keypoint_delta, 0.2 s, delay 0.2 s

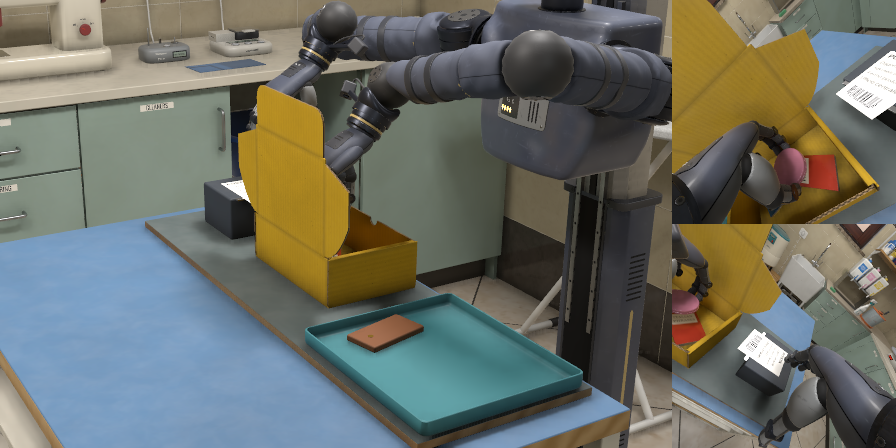R -77 524 1862, 0 100 0, -85 0 -52, 96, tips 15 -12 123, 21 106 124, 4 106 125, -13 107 122, -28 104 102. L -10 577 1625, 0 100 0, 87 0 49, 48, tips 15 -14 124, 24 -77 125, 6 -77 125, -10 -42 56, -22 -42 51. Base. Camera 1562, 0 35 94, 100 -1 0

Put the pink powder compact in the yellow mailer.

R500500499 L488559509487501493513501506t501487499i499506500m500505499r500500500l501501501 B500500500
